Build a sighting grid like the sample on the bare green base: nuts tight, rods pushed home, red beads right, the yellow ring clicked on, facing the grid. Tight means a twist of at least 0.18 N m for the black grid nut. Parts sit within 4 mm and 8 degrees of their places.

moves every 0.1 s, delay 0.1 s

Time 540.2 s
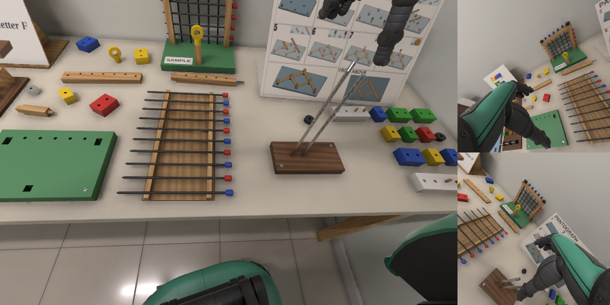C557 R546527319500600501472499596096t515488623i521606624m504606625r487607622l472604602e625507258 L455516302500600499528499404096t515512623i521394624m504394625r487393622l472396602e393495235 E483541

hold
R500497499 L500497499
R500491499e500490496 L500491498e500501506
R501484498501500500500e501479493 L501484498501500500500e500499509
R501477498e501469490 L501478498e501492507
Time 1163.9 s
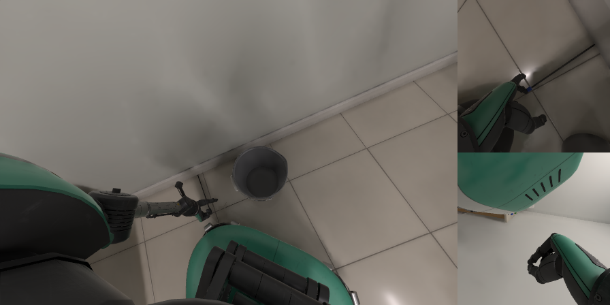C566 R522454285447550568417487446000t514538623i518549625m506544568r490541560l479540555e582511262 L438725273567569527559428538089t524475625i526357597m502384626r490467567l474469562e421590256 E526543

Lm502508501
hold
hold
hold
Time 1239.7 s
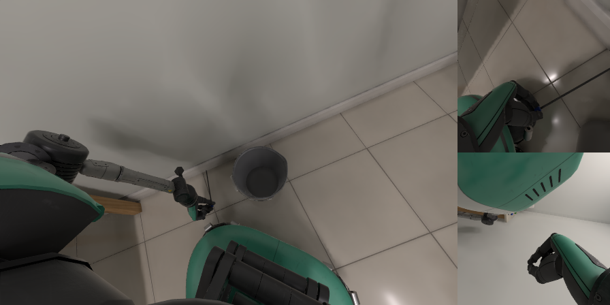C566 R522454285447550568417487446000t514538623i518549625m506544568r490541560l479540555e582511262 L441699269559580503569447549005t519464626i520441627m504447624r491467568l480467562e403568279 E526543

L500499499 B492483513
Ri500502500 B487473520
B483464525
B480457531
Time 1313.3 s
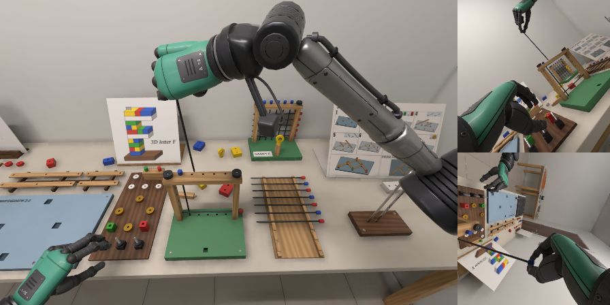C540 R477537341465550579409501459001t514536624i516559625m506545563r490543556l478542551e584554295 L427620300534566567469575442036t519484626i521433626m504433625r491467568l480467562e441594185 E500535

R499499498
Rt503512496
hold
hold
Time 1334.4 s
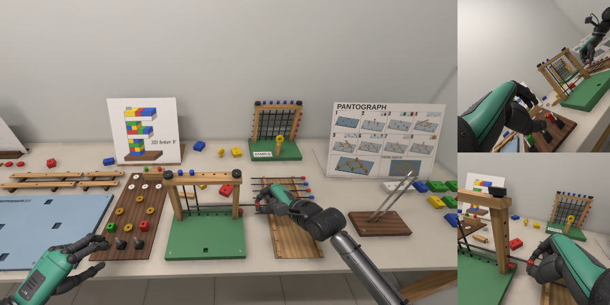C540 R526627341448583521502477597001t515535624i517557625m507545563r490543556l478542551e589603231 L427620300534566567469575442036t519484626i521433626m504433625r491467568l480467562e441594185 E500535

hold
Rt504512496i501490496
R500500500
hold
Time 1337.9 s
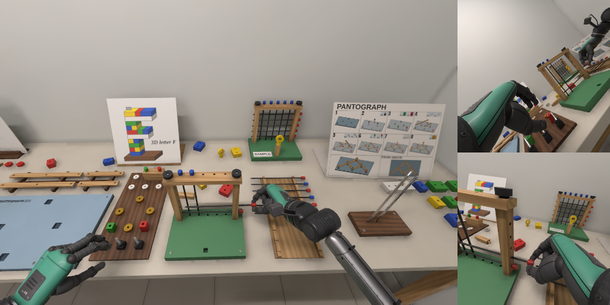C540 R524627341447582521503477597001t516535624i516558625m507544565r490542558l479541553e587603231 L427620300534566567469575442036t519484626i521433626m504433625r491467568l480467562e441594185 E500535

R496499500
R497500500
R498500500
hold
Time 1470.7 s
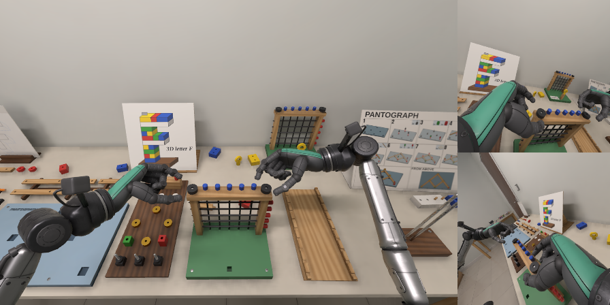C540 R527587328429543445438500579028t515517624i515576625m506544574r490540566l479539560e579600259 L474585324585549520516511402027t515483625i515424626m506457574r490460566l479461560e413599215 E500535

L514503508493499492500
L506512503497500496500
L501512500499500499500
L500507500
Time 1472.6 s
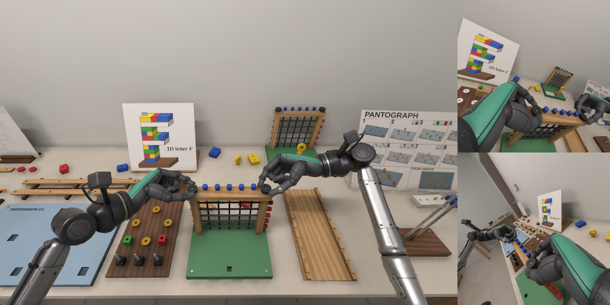C540 R527591328428542445439499580011t515529625i515565626m506544574r490540566l479539560e579601257 L479592326590542514516500401010t516471625i516436626m506456574r490460565l479461559e417602219 E500535

Rt502528488i505472487l501500497 L500500500500501500500m500500497r500500497l501499497
R500500499500502500500t502529488i504471487m500500497r500500497 L500499500500502500500t501471488i501530486m500500497r500500497e500501503
R500498499500506500500t502528489i501470487m500500497r500500497l501501498 L500500501500506500500i505529487m500500497l501500498
R501499499500510500500m500500497l500500498 L500501502500510500500m500500497r500500497l500500498
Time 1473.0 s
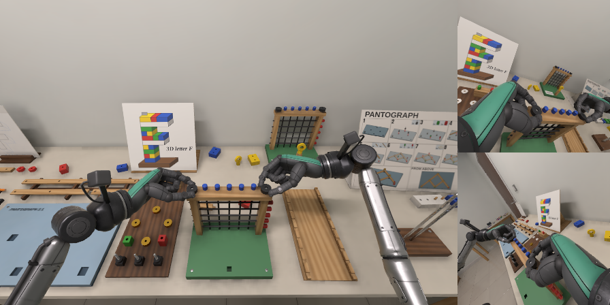C540 R527591328426543447442500581008t516530623i518563625m506544571r490540563l479539557e578601256 L479592326590542512514500401008t516470624i515437625m506456570r490460561l479460556e416602220 E500535

R501500498500512500500i504471487m500500497r500500497l500500498 L500501502500513500500
R502500498500513500500 L500501502499513500500m500500497r500499497l500500498
R502500498500513500500m500500497r500501497l500501498 L500501502499513500500
R501500498500513500500 L500501502500514501500m500500497r500499498l500499498
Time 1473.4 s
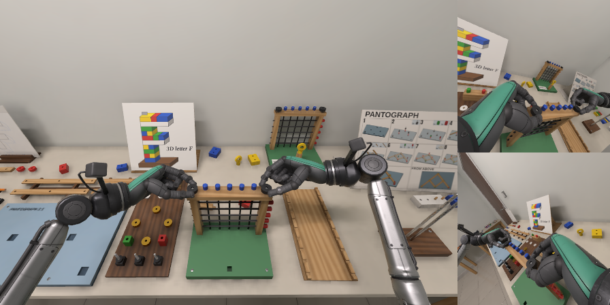C540 R527591328419543461456499590008t515530624i516563625m507544567r490540560l479540554e578604249 L480592327591542497497500400008t516470624i515437625m507456566r490460559l479460553e412600226 E500535

R501500498500513500500m500500497r500501498l500501498 L500501502500514501500
R501500498500513500500 L500500502500513500500
R501500499500509500500 L500500501500509500500m500499498r499499499l500499499
Rt504529489m500501498r499501499l500501499 L500500500500505500500
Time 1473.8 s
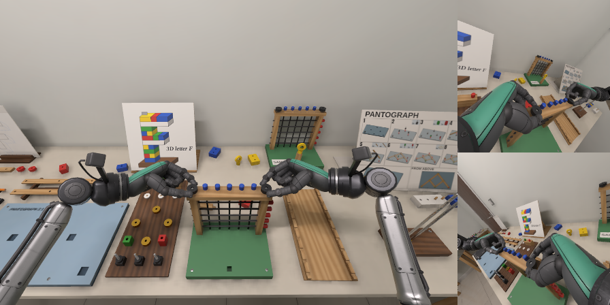C540 R527591328413543476473499596008t515530624i516563625m507544564r490541557l478541552e577606240 L480592327589542481479500402008t516470624i515437625m507456564r490459557l478459552e409598234 E500535

R500500500500501501500
Lr500498499
R500500500500501500500r500501499l500500499
hold
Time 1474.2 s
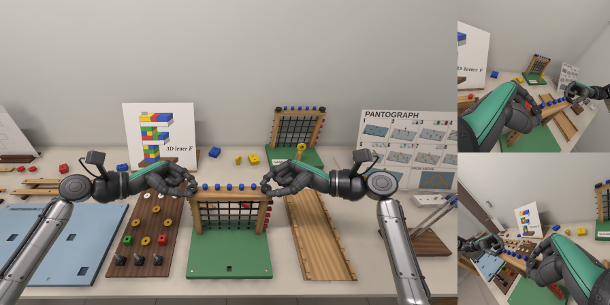C540 R527591328412542477475499597009t515530624i516563625m507545562r490542557l478542552e576607238 L479592327588542479477500403009t516470624i515437625m507455563r490457556l478458551e409598236 E500535

hold
R500500499500506500500 L500501501499507500500
R500500498500513500500e497503478 L501501502499513500500
R500501497500517500500e501502471 L501501503500516500500
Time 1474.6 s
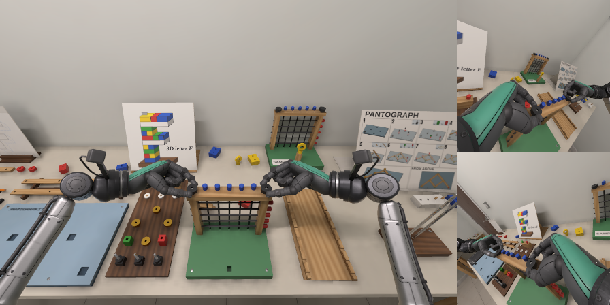C540 R527591328411542482480500598009t515530624i516563625m507545562r490542556l478542551e576607237 L479592327587542474471500404009t516470624i515437625m507455563r490457556l478458551e409598237 E500535

R500500497500517500500 L501500502500517501500
R500500497500516500500e500500473 L501500502500517501500
R500500498500515500500t505529488r500501500e502498475 L501500502500516500500
R500500499500511500500 L501500502500511500500
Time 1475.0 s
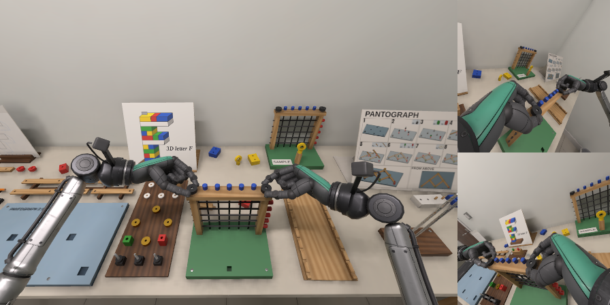C540 R528591327410543503503500600009t515530624i516563625m507545562r490542556l478542551e575607226 L480592327579542455451500413009t516470624i515437625m507455563r490457556l478459551e410596248 E500535

L500500501500506500500
hold
R500500500
L500500499
R500500500500501500500
hold
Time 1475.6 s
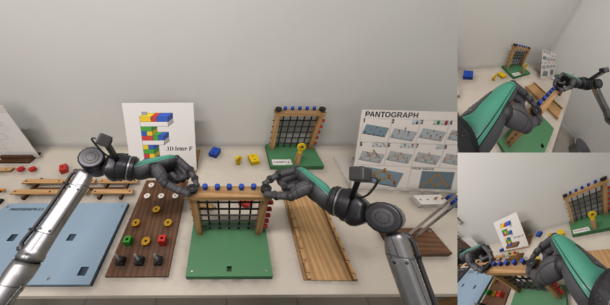C540 R527591327410543509510500600009t515530624i516563625m507545562r490543556l478542551e575607221 L480592327576542450444501417009t516470624i515437625m507455563r490457556l478458551e411595253 E500535

hold
R500500501500493500500t504522492i503478491 L499501499499494500500t500477492i504522492
R500500503500486500500t502508498i501492498 L499501498499487500500t500492498i501508498
R500500503500483500500t500499500i500501500 L499500497500483501500t500501500i500499500
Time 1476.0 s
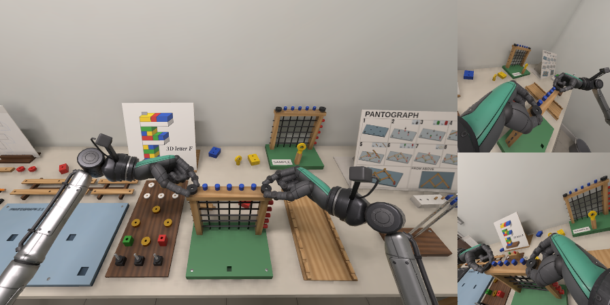C540 R528591327410542506507500600009t515530624i516563625m507545562r490543556l478542551e577607223 L480592327577542452447500415009t516470624i515437625m507455563r490457556l478458551e411595251 E500535

R499500503500483500500t499499500 L499500497500482501500t500502500
R499499503500482500500t499499500i500502500 L499499497500482500500t501502500i500498500
R500498503500482500500t499498500i500502500 L499498497500482500500t501502500i500498500
R500498503500482500500t500495500i500506500m500499502r500499501l500499501 L499498497500482500500t500506500i500495500m500500502r500501501l500501501
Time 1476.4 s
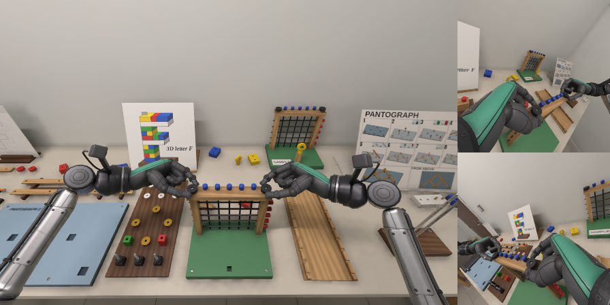C540 R527591328411542484482500598012t515528624i516565626m507545562r490543556l478542551e583605234 L480592327586542472470500405012t516472624i515434625m507455563r490457556l478458551e408597240 E500535

R499499503500482500500t500493500i500507500m500499506r500500503 L500499496500482500500t499507500i500493500m500501506r500501502l501502503
R499500503500483500500t500495500i499505500m500499509r500499504l501498505 L500500496500482499500t499505500i500495500r500502506l501502505
R499500503500483500500m500499507r500497505l501499504 L500500497500482499500t499502500m500500506r500501504
R499499503500482500500m500500506r500498506l501498504 L500500497500483500500m500500506r500501507
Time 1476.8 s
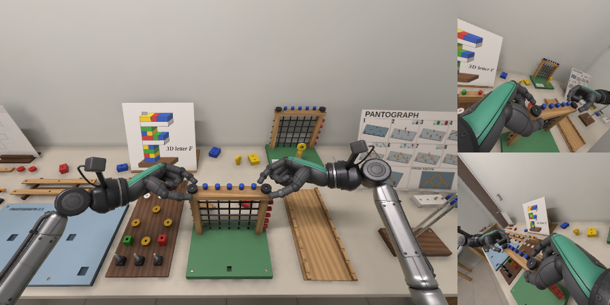C540 R527591328418542462458500591021t515522624i516572626m507544568r490543558l478540552e585602246 L479592326590542495495499400021t516478624i515428625m507456567r490458558l479460554e408598228 E500535

R499499502500483500500r500500504l501499505 L500499497501484500500r500501505l500500502
R499500501500490500500r500501503 L500499498501489500500m499500504
R500500500500496500500r500500502 Ll500500502
Lr500500501
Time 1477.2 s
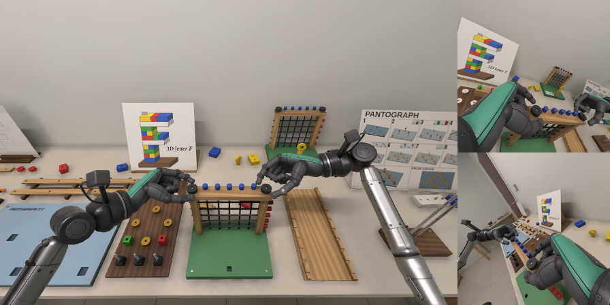C540 R527591328428542445439500580022t515521624i515572626m507544573r490541564l479538559e585598256 L479591326590542515516500401022t515479624i515428625m507456573r490460565l479461557e414600219 E500535

Rr500499501 Ll500500502
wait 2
Rm500500501
hold
L501500500
hold
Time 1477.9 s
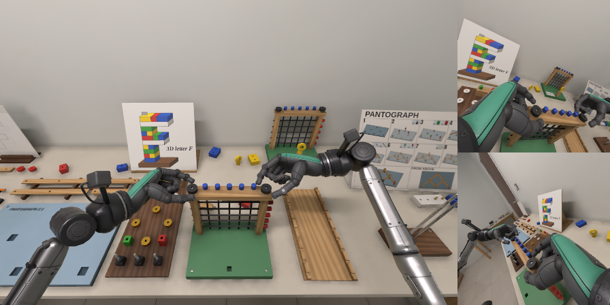C540 R527591328428542445439500579022t515521624i515572626m507543574r490540566l479539559e585598257 L479591326589542515517500401022t515479624i515427626m506456574r490460566l478461559e414600219 E500535

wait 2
R500500500t500505501i500494500 L500501499t500494500i500506500
R500501500t500510500i500488500 Lt500489500i500511500
Rt500511500i500487500 L500501500t499488500i500512500
R500501500500501500500t500503499i500496499 L500500500500501500500t500498499i500503499
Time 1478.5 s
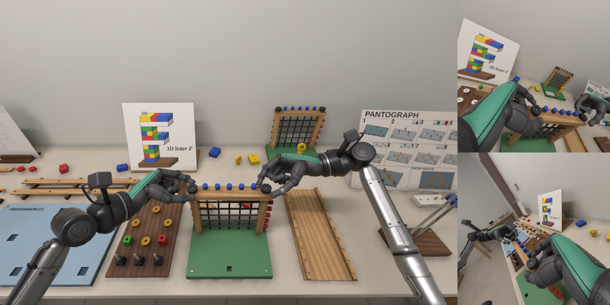C540 R527591328428542445439500579015t515525625i515567626m507544574r490540566l479539559e585598257 L480592326589542515517500401015t515474624i515432626m506456574r490460566l478461559e414601219 E500535

R500500500500502500500t501511497i502488496m500500498r500500499l500501499 Lt501490497i502511496m500500498r500500498l501500499
Rt502523492i504478490m500500497r500500497l500500497 L500501500499502500500t502479492i504521491m500500497r500500497l501500497
R500500500500501500500t503531488i505472487l501500497 L500500501t503471489i505528488
R501500500500502500500m500500497r500500497l501500497 L500500501500502500500m500500497r500500497
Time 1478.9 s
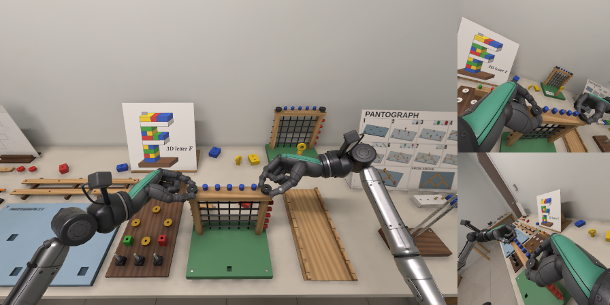C540 R527591328427542446440500580010t515528624i515563625m507544573r490540565l479539558e585598256 L480592326590542514515500401010t516471624i516436625m506456573r490460565l479461558e414600219 E500535

R501500499500507500500t504530488i505471487m500500497r500500497l501501497 L500500501500506500500t503471488i505528488m500500497r500500497l501499498
R501499498500512500500m500500497 L499500501500512500500m500500497l501499498
R501499498501514500500t504529489m500500497r500500497l500500498 L499500502500514500500m500500497r500500497l500499498
R502500498501515500500m500500497r500500497l500500498 L498499503500515500500t502473489m500500497r500500497l500500498
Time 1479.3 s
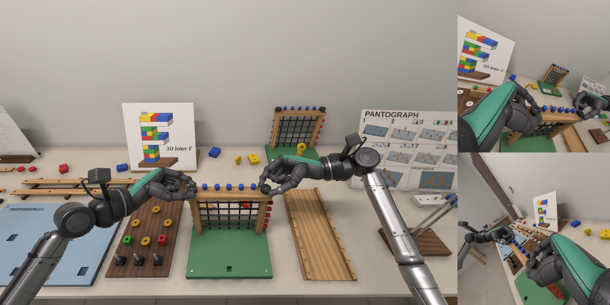C540 R527591328423542452447500585008t515530624i517564625m507544569r490540561l479540555e586600252 L480592326591542506507500400008t516469623i515436625m506456569r490460561l479460555e410599223 E500535

R502500498500515500500 L498499503500515500500
R501500498500514500500t504528489m500500497r500501498l500501498 L498499502500514500500m500500497r500499497l500500498
R500500498500509500500 L497499502500509500500
R498500498500504500500m500500497r499501499 L498499501500505500500i505525489m500500497l500499498
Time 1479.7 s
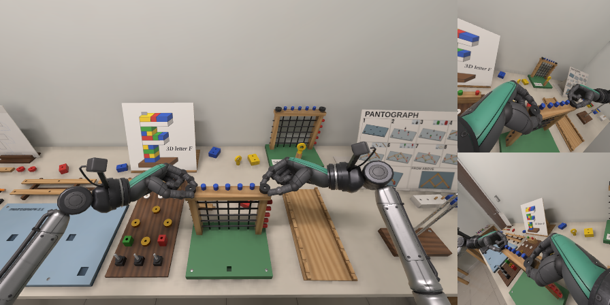C540 R528591328415543469465499594006t515532623i516562625m507544566r491540558l479540553e586603242 L480592326590542488487500401007t517470624i515438624m506456566r491460558l479460553e406597231 E500535

hold
Rm500501498r499501499l500501499 Lt501472488m500499498r499499499l500499499
hold
hold
R497502498t502513496i502485495 L498500500t500485496i502513496
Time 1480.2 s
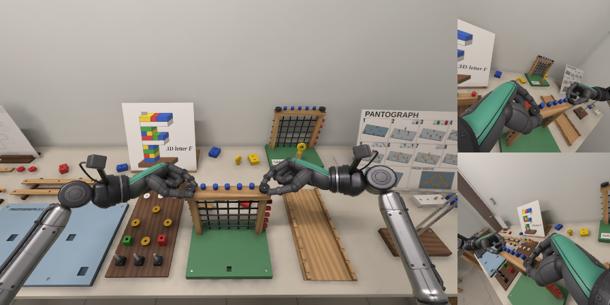C540 R528591328414543472469499595006t516533623i516562625m507545563r490541557l478541551e586603240 L480592326589542484483500402008t517470624i515438624m506455563r490458556l478459551e406596233 E500535

Rt500499500i500499500m500499501l500499501 Lt500501500i500501500m500501501r501501500
R497502499i500501500r500499501 L498500500500500500500i500499500
Rt500499500i500501500 Lt500501500i500498500
R497500500500499500500t500499500i500502500 L499500500500499500500t500501500i500498500
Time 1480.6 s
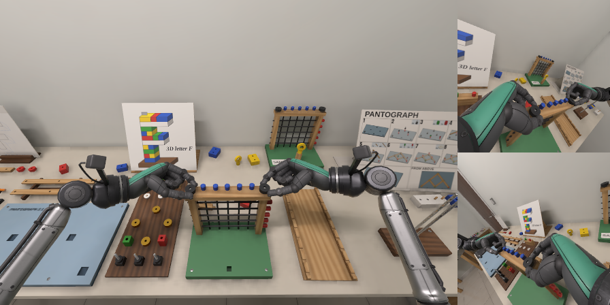C540 R528591328414543473469499595008t516530623i516564626m507544563r490541557l478541552e585603240 L480592326589542484483500401011t517472624i515436625m506456563r491459556l478459551e406596233 E500535

R497499499500498500500t499498500i500502500 L499498500500498500500t500502500i500498500
R497497499500497500500t499490501i500509500m500500504r500500502l501500502 L499496500500497500500t499508499i500492500m500501503r499500503l500501503
R498494500500496500500t499489501i499510500m500500506r500498503l501500503 L500493500500497500500t499507500i500492500m500500506r500501504
R500489500500497500500t500490501m500499507r500500506l501499503 L500489499500498500500t499505500m500500508r499501507l500502506
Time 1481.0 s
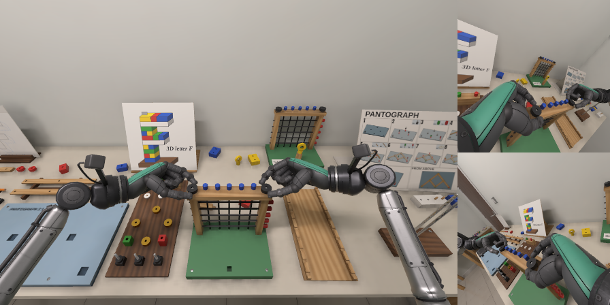C540 R527590328415543470467499594016t515525624i516570626m507544565r490540559l478540553e586603241 L480591327590542487486500401018t516477624i515431625m506457565r490459558l478459552e406596232 E500535

R500485500500497500500t500497500i499502500m499500506r500500504l501498503 L500485499500498500500i500498501m500500506
R500485500m499500505r500500503l501498503 L500485499500498500500m500500505l500500503
R500487500500498500500r500500502 L500487500500498500500r500500502l501500502
R500492500t500501500i500499500r500500502l500500502 L500492500r500500502l501500502
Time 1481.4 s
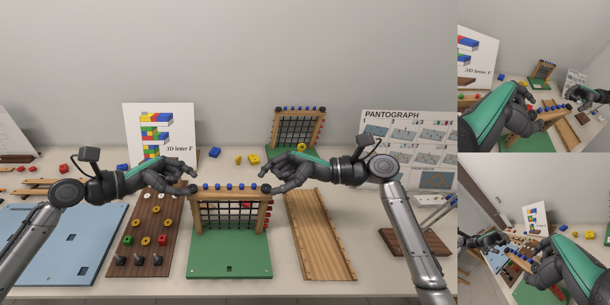C540 R527585328416543467463499593024t515519624i515574626m506543573r490539564l479538557e587602245 L479586326590542490489500401023t516480624i515427626m506457573r490460564l478460557e405595232 E500535

Lm500500501
Rr500501502 Lr500500502
Rl500501501 Ll500500501
hold
Rt500497501i500504501m500500505
Rt500487502i501513501m499505523
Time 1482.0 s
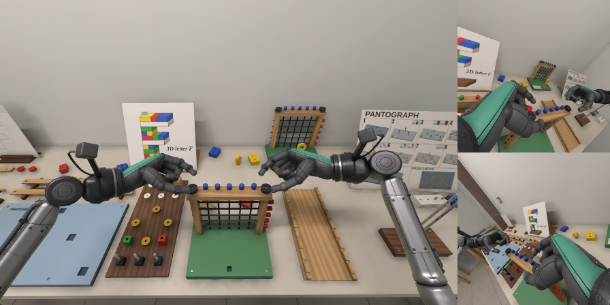C540 R527584328416543466463499593023t515520624i515574626m506543574r490540566l479539559e587601246 L480584326590542490489500401023t516480624i515427626m506457574r490460566l479461560e404595233 E500535

Rt500476500i504524500m499528544
Rt500472498i505523499m499552545
Rt500479497i506518498m501553529
Ri505510498m501539509
